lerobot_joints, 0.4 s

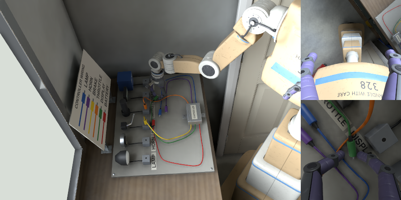R joints 11 22 80 57 0 -78 12, 159 -674 890, 13 -1 -99, -4 -100 1, 22, tips 0 -19 146, 0 19 147. L joints 161 -12 -117 82 -49 74 -75, 284 -2 1446, 0 0 -100, 0 -100 0, 126, tips 0 75 146, 0 -74 147. Torso joints 737. Base. Camera 851 -1 2090, -42 -45 -79, -63 77 -10
{"right_j1.pos": 11.1, "right_j2.pos": 21.5, "right_j3.pos": 79.8, "right_j4.pos": 57.5, "right_j5.pos": 0.1, "right_j6.pos": -78.4, "right_j7.pos": 11.7, "right_grip.pos": 17, "right_thumb_x.pos": 0.0, "right_thumb_y.pos": -19.3, "right_thumb_z.pos": 145.9, "right_index_x.pos": 0.0, "right_index_y.pos": 19.3, "right_index_z.pos": 146.7, "left_j1.pos": 160.6, "left_j2.pos": -11.6, "left_j3.pos": -117.4, "left_j4.pos": 81.7, "left_j5.pos": -48.5, "left_j6.pos": 73.8, "left_j7.pos": -74.8, "left_grip.pos": 100, "left_thumb_x.pos": 0.0, "left_thumb_y.pos": 74.6, "left_thumb_z.pos": 146.0, "left_index_x.pos": 0.0, "left_index_y.pos": -74.0, "left_index_z.pos": 146.6, "t1.pos": 737.4, "forward.pos": 0.0, "left.pos": 0.0, "turn_left.pos": 0.0}

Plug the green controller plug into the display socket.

{"right_j1.pos": 11.8, "right_j2.pos": 23.6, "right_j3.pos": 72.5, "right_j4.pos": 53.8, "right_j5.pos": 5.8, "right_j6.pos": -77.7, "right_j7.pos": 17.4, "right_grip.pos": 18, "right_thumb_x.pos": 0.0, "right_thumb_y.pos": -20.1, "right_thumb_z.pos": 146.1, "right_index_x.pos": 0.0, "right_index_y.pos": 19.1, "right_index_z.pos": 147.1, "left_j1.pos": 160.6, "left_j2.pos": -11.5, "left_j3.pos": -117.3, "left_j4.pos": 81.8, "left_j5.pos": -48.5, "left_j6.pos": 73.8, "left_j7.pos": -74.8, "left_grip.pos": 100, "left_thumb_x.pos": 0.0, "left_thumb_y.pos": 74.6, "left_thumb_z.pos": 146.0, "left_index_x.pos": 0.0, "left_index_y.pos": -74.0, "left_index_z.pos": 146.6, "t1.pos": 737.5, "forward.pos": 0.0, "left.pos": 0.0, "turn_left.pos": 0.0}
